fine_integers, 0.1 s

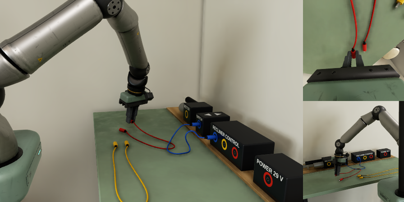R 454 370 825, -13 23 -97, -87 -50 0, 13. Camera 296 -704 1160, 22 95 -23, 98 -22 0
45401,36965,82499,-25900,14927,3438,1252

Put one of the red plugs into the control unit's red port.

45797,35718,86299,-24681,16620,3275,37
